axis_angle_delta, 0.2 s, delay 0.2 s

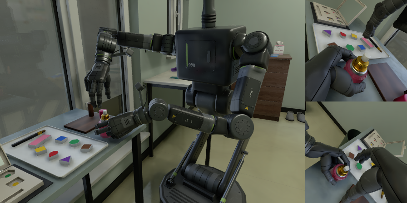R 535 -143 134, 2 0 -100, 84 54 2, 90, tips 15 -9 124, 23 96 126, 6 98 125, -9 40 66, -21 39 59. L 548 -131 34, 9 -89 -45, -99 -11 0, 40, tips 15 -19 125, 24 -72 125, 6 -76 125, -10 -43 56, -22 -42 51. Base. Camera 932 493 369, -69 -65 -32, -68 73 -2

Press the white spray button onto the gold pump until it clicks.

right position: -4.3 -7.1 -0.8; rotation: -0.41 -0.59 0.69 26.4; gripper: 7.0; thumb: 0.0 1.3 0.1; index: 0.0 -0.8 0.0; middle: 0.0 -1.0 0.0; ring: 0.0 0.0 0.0; little: 0.0 0.0 0.0
left position: 0.0 0.0 0.0; gripper: 4.6; thumb: 0.0 0.3 0.0; index: 0.0 -0.3 0.0; middle: 0.0 -0.3 0.0; ring: 0.0 0.0 0.0; little: 0.1 0.0 0.0
base: 0.0 0.0 0.0
